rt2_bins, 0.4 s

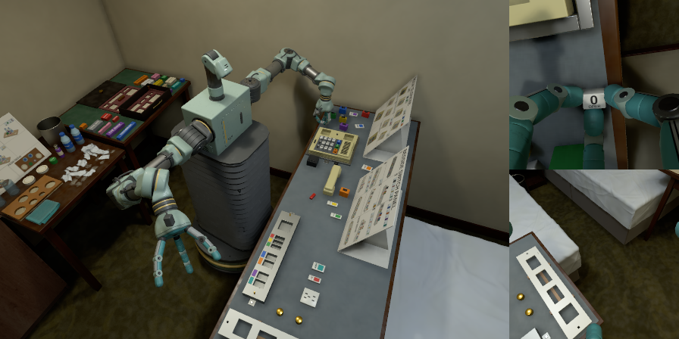R 485 -682 437, 76 -43 -49, -64 -63 -44, 142, tips 0 -82 147, 71 41 147, -71 41 147. L 303 535 17, 0 0 -100, -86 -52 0, 14, tips 0 18 146, 14 -10 146, -8 -5 143. Base. Camera 876 -893 1182, -42 56 -71, 83 56 -6

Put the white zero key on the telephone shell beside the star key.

0 128 128 128 128 128 128 0 128 128 128 128 128 128 128 128 128 133 114 171 128 128 168 255 128 128 128 128 129 128 128 128 128 128 128 128
